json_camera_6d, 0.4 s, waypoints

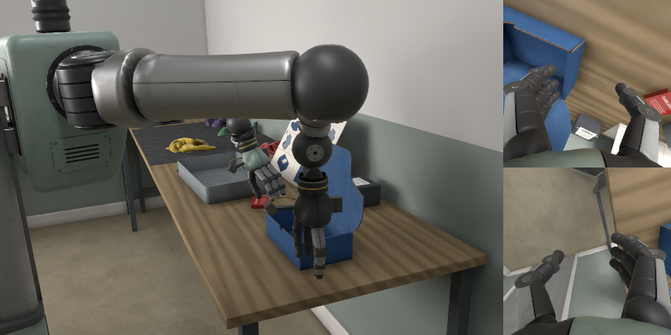R 127 187 953, 5 96 28, -9 -28 96, 73, tips 0 -46 145, 23 44 147, 0 44 147, -23 44 147. L 47 80 1434, 36 92 13, -48 7 87, 90, tips 0 55 145, 23 -53 147, 0 -53 147, -23 -53 147. Base. Camera 1425, -5 -96 -29
{"right": {"position": [0.127, 0.187, 0.953], "rotation": [-0.995, 0.072, -0.069, -0.086, -0.275, 0.957], "gripper": 0.073, "thumb": [0.000, -0.046, 0.145], "index": [0.023, 0.044, 0.147], "middle": [0.000, 0.044, 0.147], "ring": [-0.023, 0.044, 0.147]}, "left": {"position": [0.047, 0.080, 1.434], "rotation": [-0.799, 0.377, -0.469, -0.482, 0.068, 0.874], "gripper": 0.090, "thumb": [0.000, 0.055, 0.145], "index": [0.023, -0.053, 0.147], "middle": [0.000, -0.053, 0.147], "ring": [-0.023, -0.053, 0.147]}, "base": [0.000, 0.000, 0.000]}

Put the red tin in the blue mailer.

{"right": {"position": [0.127, 0.187, 0.953], "rotation": [-0.995, 0.072, -0.069, -0.086, -0.275, 0.957], "gripper": 0.073, "thumb": [0.000, -0.046, 0.145], "index": [0.023, 0.044, 0.147], "middle": [0.000, 0.044, 0.147], "ring": [-0.023, 0.044, 0.147]}, "left": {"position": [-0.009, 0.066, 1.499], "rotation": [-0.490, 0.332, -0.806, -0.839, 0.070, 0.539], "gripper": 0.090, "thumb": [0.000, 0.055, 0.145], "index": [0.023, -0.053, 0.147], "middle": [0.000, -0.053, 0.147], "ring": [-0.023, -0.053, 0.147]}, "base": [0.000, 0.000, 0.000]}
